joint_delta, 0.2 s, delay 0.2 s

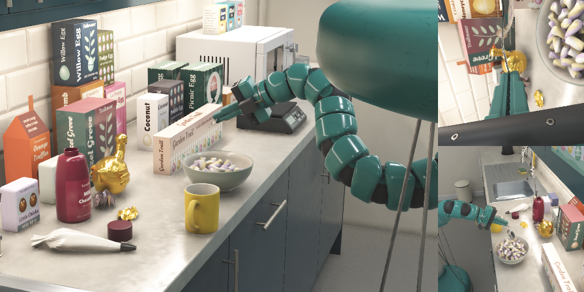R joints 3 13 -34 26 -27 -32 37, 729 136 208, 61 62 -50, -21 -48 -85, 2. Torso joints 687. Camera -813 869 642, 86 -41 -29, -43 -90 2

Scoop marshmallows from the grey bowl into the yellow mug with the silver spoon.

R490481468506484526609499
